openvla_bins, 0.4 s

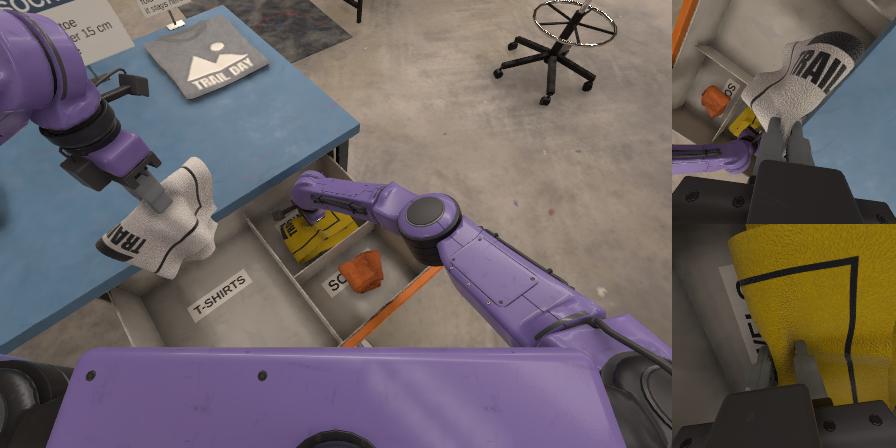R -89 -19 899, -14 29 95, 61 77 -15, 24. L -270 -36 443, 7 54 84, -90 -33 29, 9. Base. Head 0 63. Camera 1430, 0 -45 -89

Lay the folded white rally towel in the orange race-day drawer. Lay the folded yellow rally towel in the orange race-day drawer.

127 126 127 129 126 129 126 128 128 128 128 128 128 13 128 128 128 128 128
